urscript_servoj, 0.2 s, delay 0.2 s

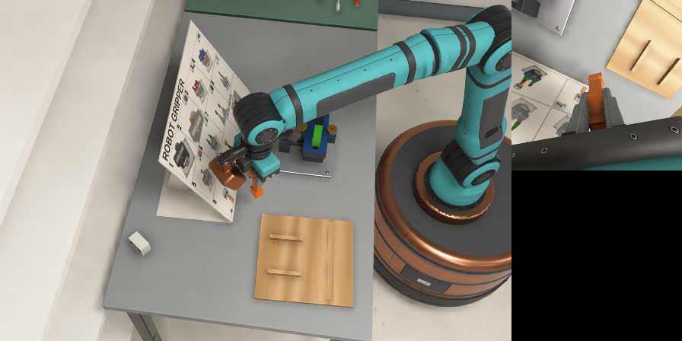R joints -3 12 84 0 83 -13, 781 40 973, 1 0 -100, -27 96 0, 20. Camera 1012 660 2082, -18 -49 -85, -95 32 2
servoj([-0.0548, 0.2061, 1.4693, 0.0001, 1.4555, -0.2222])
rq_move(209)

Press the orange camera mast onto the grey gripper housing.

servoj([0.0886, 0.0672, 1.6129, -0.0052, 1.4574, 0.1578])
rq_move(255)
